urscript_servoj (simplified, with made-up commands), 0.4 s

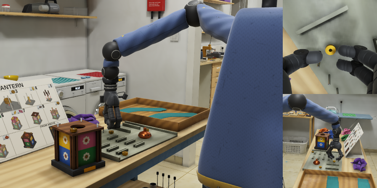R joints 112 32 -127 98 -64 15 3, 806 -219 40, -1 -1 -100, -87 49 0, 26, tips 0 -25 158, 15 24 160, -15 24 160. Torso joints 627. Camera -242 975 506, 58 -79 -19, -80 -59 2
servoj([1.9516, 0.5561, -2.2088, 1.7091, -1.1126, 0.2594, 0.0551])
rq_move(211)
set_thumb([0.000, -0.025, 0.158])
set_index([0.015, 0.024, 0.160])
set_middle([-0.015, 0.024, 0.160])
set_torso([0.627])

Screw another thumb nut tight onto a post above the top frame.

servoj([1.9013, 0.5750, -2.1564, 1.7007, -1.1484, 0.2205, 0.0383])
